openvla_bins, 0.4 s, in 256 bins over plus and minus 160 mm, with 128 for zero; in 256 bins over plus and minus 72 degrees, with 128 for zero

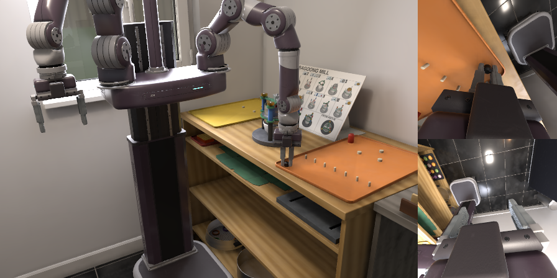R -386 -42 916, 5 93 36, -88 21 -42, 94. L 287 84 1271, 5 92 38, -96 -6 27, 17. Base. Camera 572, -5 -93 -36

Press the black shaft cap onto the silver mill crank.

128 128 128 128 128 128 255 127 87 117 128 128 128 0 128 128 128
